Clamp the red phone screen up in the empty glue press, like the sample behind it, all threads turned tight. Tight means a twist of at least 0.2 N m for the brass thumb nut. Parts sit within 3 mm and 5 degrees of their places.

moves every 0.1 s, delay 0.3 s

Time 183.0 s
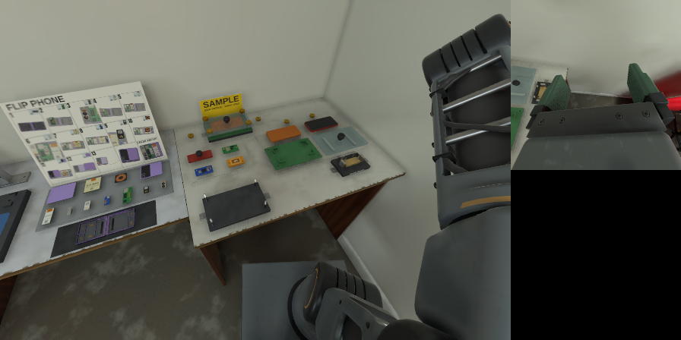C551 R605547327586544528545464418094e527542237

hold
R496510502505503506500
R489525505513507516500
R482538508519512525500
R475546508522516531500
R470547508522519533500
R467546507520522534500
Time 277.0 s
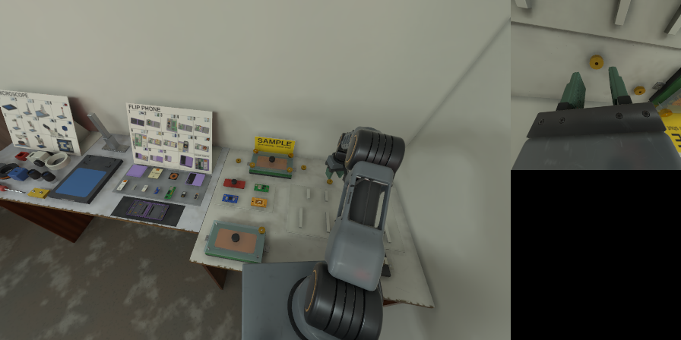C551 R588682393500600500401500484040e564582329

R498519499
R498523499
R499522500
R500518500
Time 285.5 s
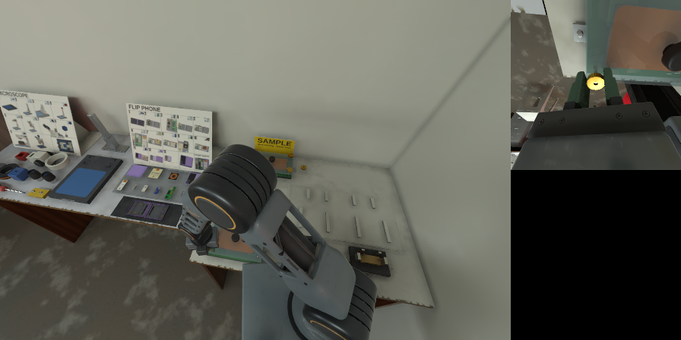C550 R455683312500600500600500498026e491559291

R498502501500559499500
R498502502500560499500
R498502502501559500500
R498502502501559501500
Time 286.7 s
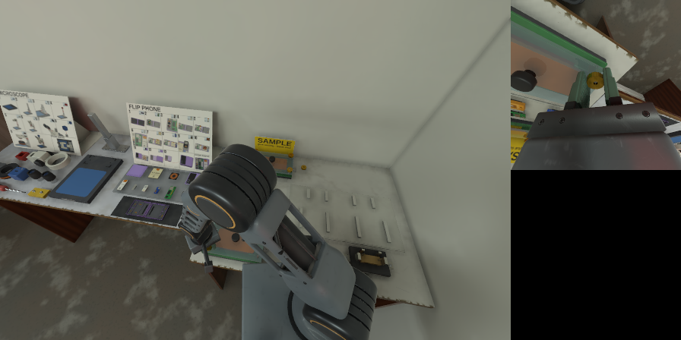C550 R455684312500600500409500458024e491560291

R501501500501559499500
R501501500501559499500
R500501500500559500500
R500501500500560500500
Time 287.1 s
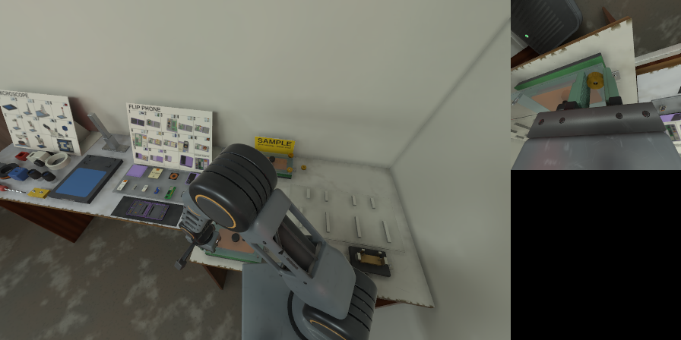C550 R456684312500600500411500545024e491559291

R500501500500559499500
R499501500500555499510
R499501500500534500508
R499501501501512500500
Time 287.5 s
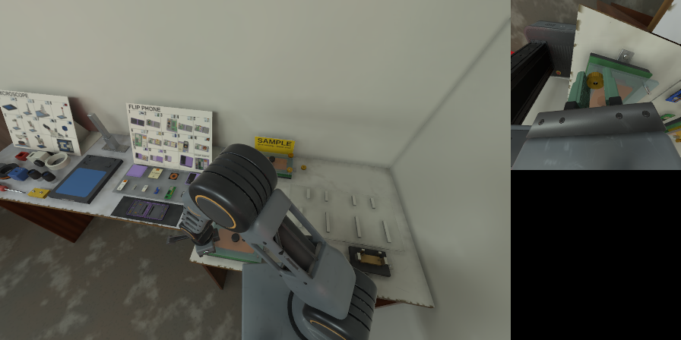C550 R456684312500600500480500598024e491559291

hold
R500501500
hold
hold
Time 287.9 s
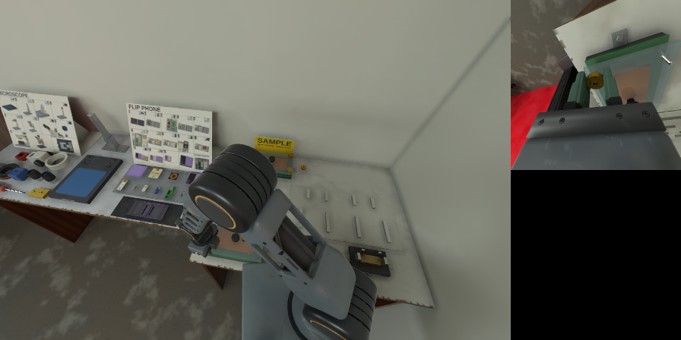C550 R456684312500600500532500595029e491559291

hold
R500500500499475500500
R500500501499450500500
R500500501500443500500
R500500501500442500500
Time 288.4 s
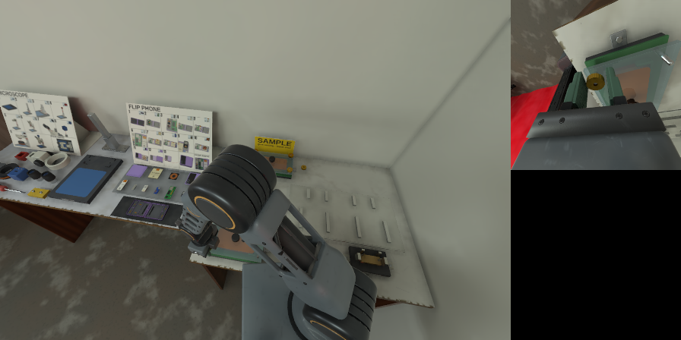C551 R456684312500600500532500595032e491560291

R500500500499441500500
R500500500499441500500
R499499500499441501500
R499499500500441501500
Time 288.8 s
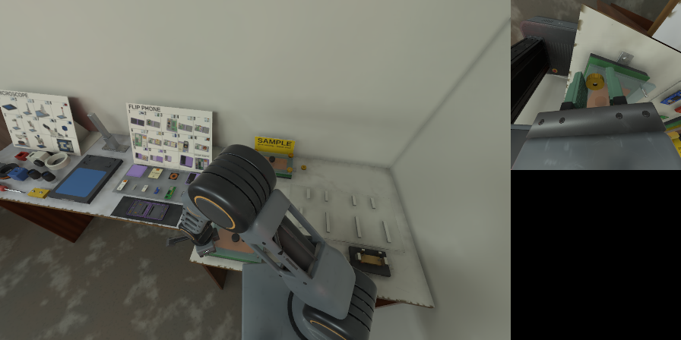C551 R456684312500600500453500588032e491560291

R500500500500441500500
R500500500500442500500
R500500500499442500500
R500500500499442500500
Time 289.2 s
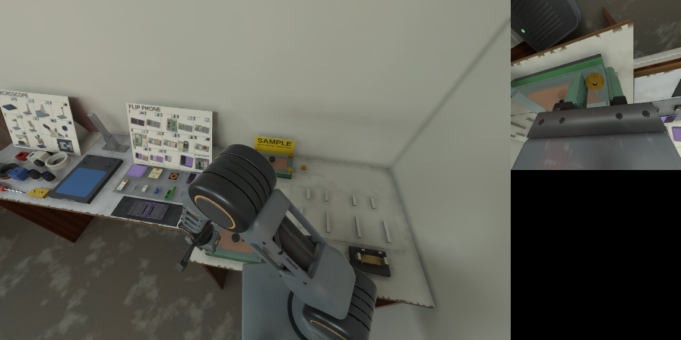C551 R455684312500600500402500518032e491560291

R500500499500441500500
R500499499500441500500
R500499500499441500500
R500500500499441500500
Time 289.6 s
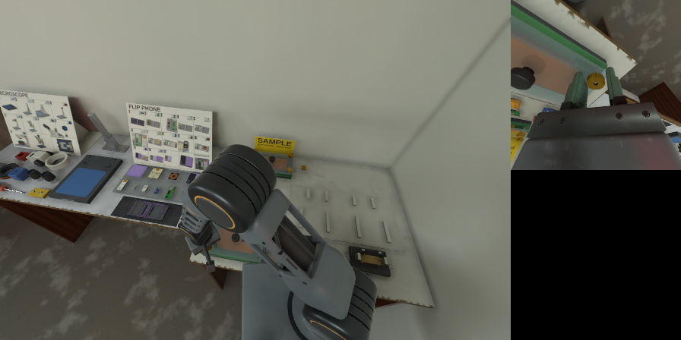C551 R455684312500600500424500435032e491560291

R500500500500442501500
R500500499500442501500
R501500500500441500500
R501500500500441500500
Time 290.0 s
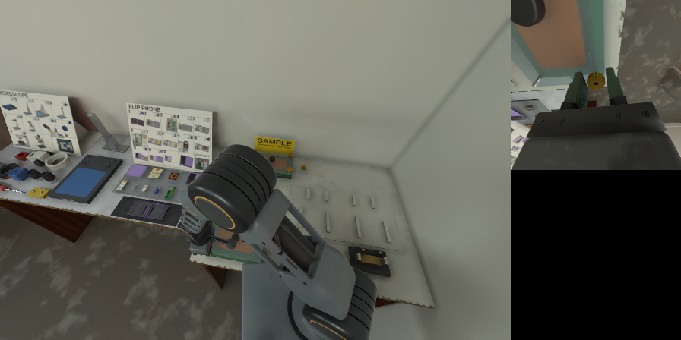C551 R455684312500600500504500400032e491560291

R500500500499442500500
R500499500499442500500
R500499500500441500500
R501500500500441501500
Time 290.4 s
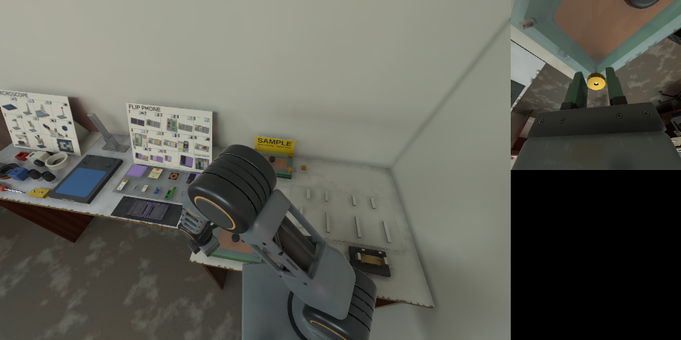C551 R455684311500600500581500441032e491559291

R500500500499441501500
R500500501500445500488
R500500501500467500500
R500500500500489500500
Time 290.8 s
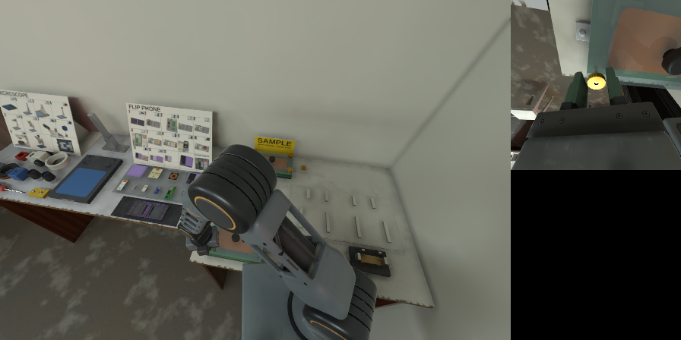C550 R455683311500600500597500526032e491559291

hold
hold
hold
hold
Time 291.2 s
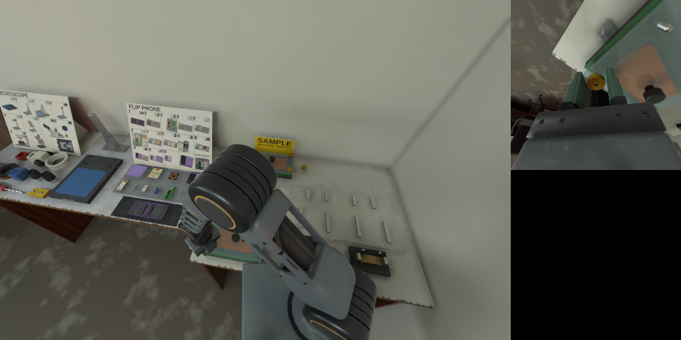C551 R455683312500600500570500571028e491559291

hold
R501500499500525500500
R501500499500550500500
R500500499500558500500
R500500499500559499500
R500500499500559499500
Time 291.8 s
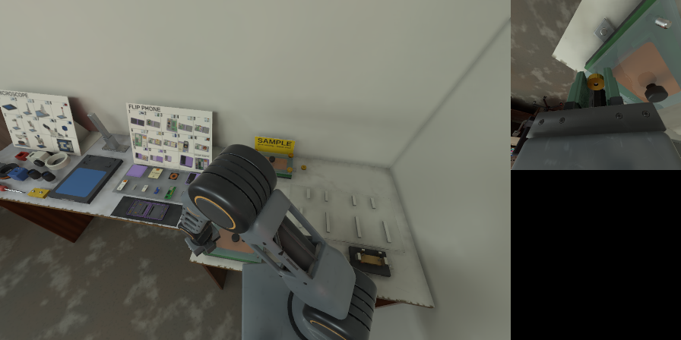C551 R455683312500600500580500560026e491559291

R500500499500559500500
R499500499500559500500
R499500499500559499500
R499500500501559499500
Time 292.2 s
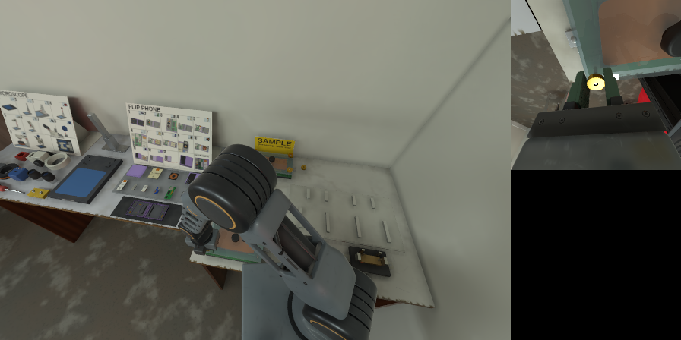C551 R455684312500600500597500476026e491559291

R499500500501559500500
R499500500500560500500
R499500500500560500500
R499500500501559500500
